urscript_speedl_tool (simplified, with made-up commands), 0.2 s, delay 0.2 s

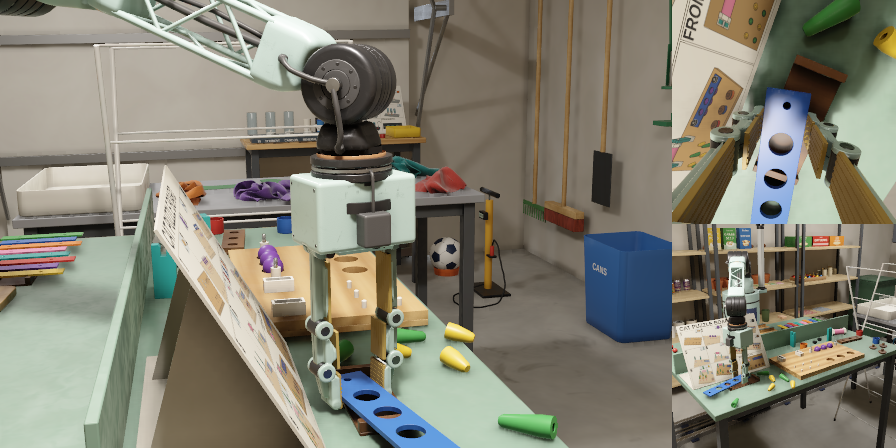R 16 364 867, 0 100 0, 91 0 42, 51. Base. Camera 396, 0 20 98, 100 2 0

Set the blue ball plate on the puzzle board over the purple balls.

speedl(in_tool([0.177, 0.040, -0.105, 0.00, 0.00, -1.10]), a=5)
rq_move(196)
set_base([0.000, 0.000, 0.00])
